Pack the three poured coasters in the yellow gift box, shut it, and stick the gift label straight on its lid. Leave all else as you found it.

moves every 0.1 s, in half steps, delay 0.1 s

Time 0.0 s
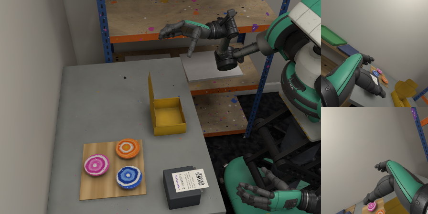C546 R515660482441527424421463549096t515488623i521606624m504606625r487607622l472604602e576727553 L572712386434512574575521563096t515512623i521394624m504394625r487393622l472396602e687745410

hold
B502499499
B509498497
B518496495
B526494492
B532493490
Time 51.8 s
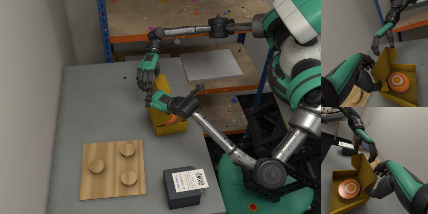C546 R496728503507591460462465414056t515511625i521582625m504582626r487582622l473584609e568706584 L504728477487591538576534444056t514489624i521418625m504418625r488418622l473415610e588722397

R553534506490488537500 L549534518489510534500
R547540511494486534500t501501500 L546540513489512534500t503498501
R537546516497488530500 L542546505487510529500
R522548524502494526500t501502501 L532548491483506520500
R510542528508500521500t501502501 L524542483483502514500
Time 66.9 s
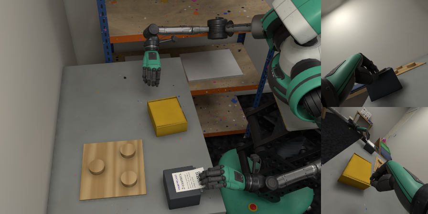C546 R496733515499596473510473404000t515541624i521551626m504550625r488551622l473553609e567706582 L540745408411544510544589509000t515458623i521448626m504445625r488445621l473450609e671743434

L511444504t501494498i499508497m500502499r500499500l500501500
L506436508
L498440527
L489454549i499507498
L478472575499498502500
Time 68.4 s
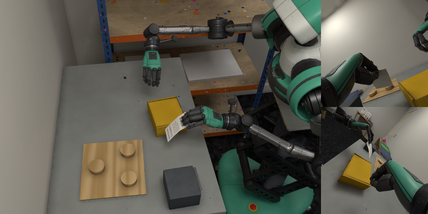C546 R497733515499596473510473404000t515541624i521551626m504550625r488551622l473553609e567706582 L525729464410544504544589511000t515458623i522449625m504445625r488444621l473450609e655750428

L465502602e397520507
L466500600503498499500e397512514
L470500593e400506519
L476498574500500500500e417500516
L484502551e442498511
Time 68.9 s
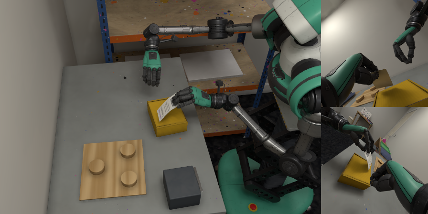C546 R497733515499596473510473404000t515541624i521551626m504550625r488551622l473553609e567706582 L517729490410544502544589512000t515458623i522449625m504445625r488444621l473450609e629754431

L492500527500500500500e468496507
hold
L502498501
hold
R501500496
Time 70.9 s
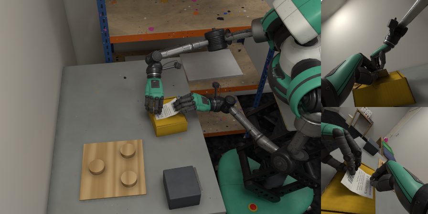C546 R500747487498596473510473404000t515541624i521551626m504550625r488551622l473553609e564712568 L519745496409541499539587529000t516458623i522449625m504445625r488444621l473450609e622754434

hold
hold
hold
R500504500
R500510500
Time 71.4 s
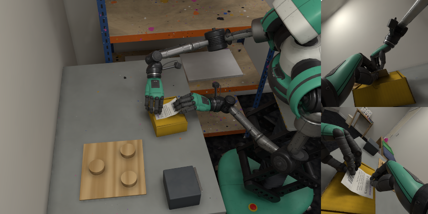C546 R500747488498596473510473404000t515541624i521551626m504550625r488551622l473553609e565712568 L519744496409541499539587529000t516458623i522449625m504445625r488444621l473450609e622754434

R500512500
R502510501t501506498i500495498m500499499
Rt501512496i499492497m500497498
Rt502515494i499490496m500496498
hold
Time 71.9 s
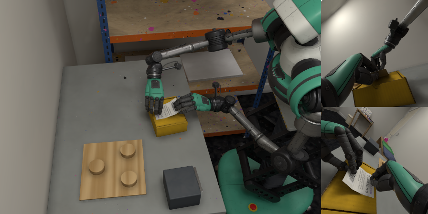C546 R500748488498596473510473404000t514543623i521551626m504549625r488551622l473553609e565712568 L519744496409541499539587529000t515458623i522449625m504445625r488444621l473450609e622754434

Lt504490496i498510496m500504498
Rt502512495i499491496
R501506498
hold
Rt502511495i498492497
Lt503492497i499507497m500502499
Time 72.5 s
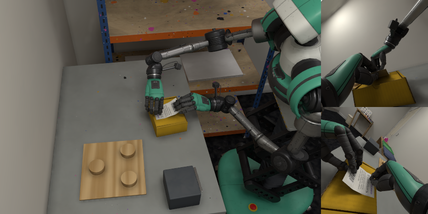C546 R500748488498596473510473404000t514545623i523551625m504549625r488551622l473553609e565712568 L519744496409541499539587529000t515459623i521449625m504445625r488444621l473450609e622754434

R501506498t501510495 L500498500t501497499i500502499m500501500
Rt501510495i499492497 Lt500501500i500499500m500499500l500499500
R501508498 L500496500t500501500i500499500m500499500r500498500l500498500
Rt501510495 Lt500502500i500498500m500498500r500497500l500497500
Rm500497498 L500498500t500503500i500497500m500497500r500497500l500497500
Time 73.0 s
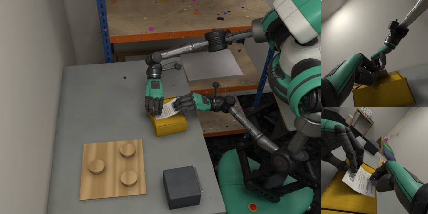C546 R500749488498596473510473404000t514545622i523551626m504549625r488551622l473553609e565713568 L519744496409541499539587529000t515460623i521448625m504444625r488443621l473450609e622754434

L500498500t501506500i500493500m500495500r500495500l499494500
Ri498492497 L500496500t501507501i500492500l500493500
R501508498t502511496 Lt501507501r500499501l499493500
Rm501497499 Lt501506501l500493501
Ri498492496 L502500501
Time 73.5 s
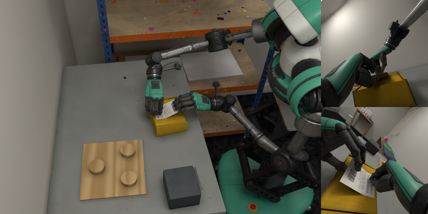C546 R500749488498596473510473404000t514545621i522550625m503549624r488551622l473553609e565713568 L519743496409541499539587529014t514468624i521439625m504439625r488438621l473441609e622754434

Ri498491496 L504500501t502503500
Rt502511496 Lt503501500l500499500
Rt503512496 L504498501t503500500r500499500
L506498502t503499500
Lt503498500
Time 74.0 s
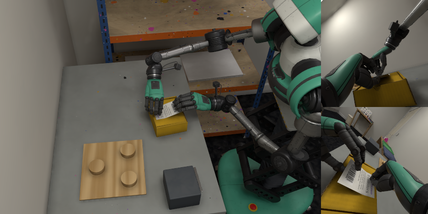C546 R500749488498596473510473404000t514546622i522551626m504550625r488551622l473553609e565713568 L519743496409541499539587529019t514472625i521438625m504439625r488439622l473436610e623754434

L505500504
L505500504t503498500
L508498502t503498500
L510498503t502498500
L510500501t499498500
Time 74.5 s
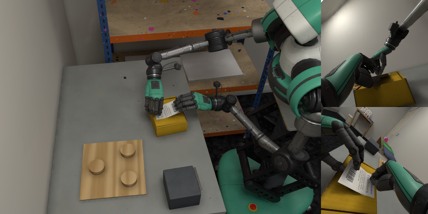C546 R500749488498596473510473404000t514546622i522552626m504550625r488551622l473553609e565713568 L521743496409541499539587529017t516470625i521438625m504439625r488438622l473436609e623754434

L510500503
L510500503
L510500503
L510500501
L506500500
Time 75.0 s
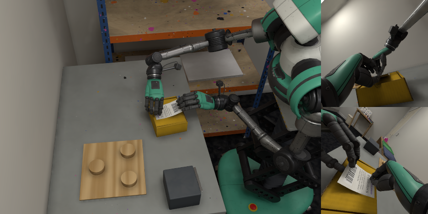C546 R500749488498596473510473404000t514546622i522552626m504550625r488551622l473553609e565713568 L524743497409541499539587529015t516468625i521438625m504439625r488438622l473436609e625755434

hold
hold
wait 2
R512498502501498498500 L509492480t499505500i500495500m500494500r500495500l500495500
R523490505 L516484455t499508500i500492500m500492500r500492500l500492500e516496455
R537492510 L521478427499504497500m500493500e524488424
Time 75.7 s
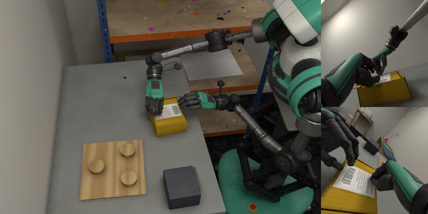C546 R501749488499596473510473404000t514546622i522552626m504550625r488551622l473553609e565713568 L525743496409541499539587529017t515469625i521437625m504437625r488436622l473435610e626755433

R543500511 L519474405494508494500
R535514509 L509472394488516490500
R517520505 L495474389483524486500
R506516502 L488476391482528484500e507414353
L486478399482526484500
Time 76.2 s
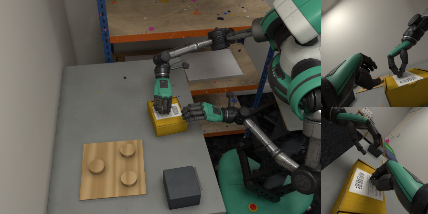C546 R509749490498596472510473404000t514546622i522552626m504550625r488551622l473553609e569716576 L528737472412548506548586518031t514476625i521430625m504431625r488430622l473428609e633746405

L488482419485520487500
R504510501 L493488443488514490500
R511498504 L497494470494508494500
R521488507503500499500
R534488511
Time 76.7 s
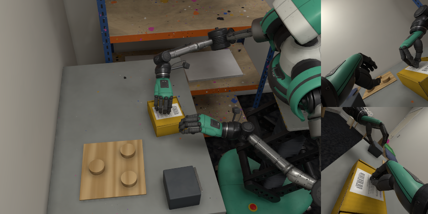C546 R510749490499596473511473404000t514546622i522552626m504550625r488551622l473553609e570716577 L526733454420558514558581498031t514476625i521430625m504431625r488430622l473428609e632723380

R544498512
R535514509
R519522506
R506516502 L498500499
hold
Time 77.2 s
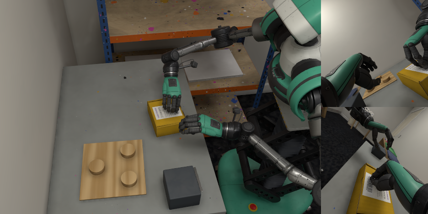C546 R518749492498596473510473404000t514546622i522552626m504550625r488551622l473553609e574718583 L526733454420558514558581498031t514476625i521430625m504431625r488430622l473428609e633723380

hold
R502512501
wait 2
R501490503t503508497i499492497m500498499r500502500l499502500
R499466508t502496500i500503500m500506500r499509501l499507501e493480508
R486446538t501483502i500512501m500518503r500513500l499511501
R475444572t501479503i499516500m500514501r500515500l501511500
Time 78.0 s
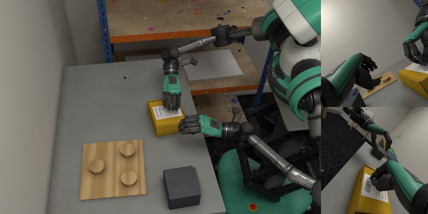C546 R518745494499596473510473404000t514544622i522554626m504554625r487556622l472558610e574717584 L525733454420558514558581498031t514476625i521430625m504431625r488430622l473428609e632723380

R468450593t500483502i499513499m500511499r500511500l501508499
R467456599r500506500l501507499
R466460600l500506500
R468462593
R475468574m500501500
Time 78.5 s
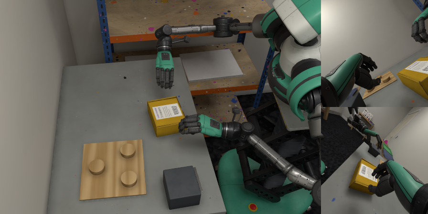C546 R509733519499596473510473404029t515525625i521569625m504569625r487570622l473571609e575710592 L525733454420558514558581498031t514476625i521430625m504431625r488430622l473428609e632723380

R483478553e498478512
R491488529
hold
hold
hold
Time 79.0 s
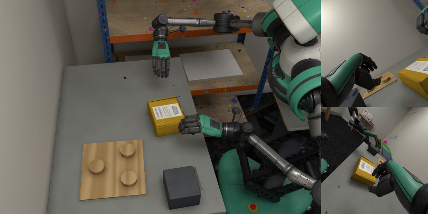C546 R506729528499596473510473404030t515524625i521569625m504569625r487570622l473572609e575706595 L525733454420558514558581498031t514476625i521430625m504431625r488430622l473428609e632723380

hold
hold
hold
hold
hold
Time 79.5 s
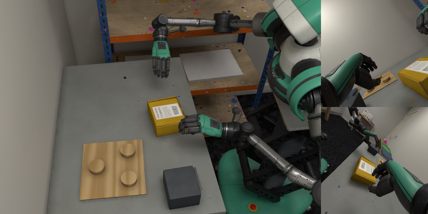C546 R506729528499596473510474404030t515524625i521569625m504569625r487570622l473572609e575706595 L525733454420558514558581498031t514476625i521430625m504431625r488430622l473428609e632723380

hold
hold
hold
hold
hold
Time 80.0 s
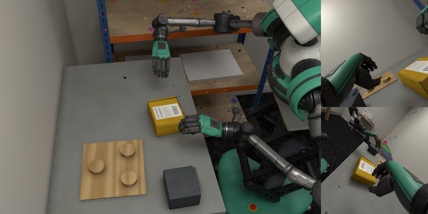C546 R506729528499596473510474404030t515524625i521569625m504569625r487570622l473572609e575706595 L525733454420558514558581498031t514476625i521430625m504431625r488430622l473428609e632723380

done
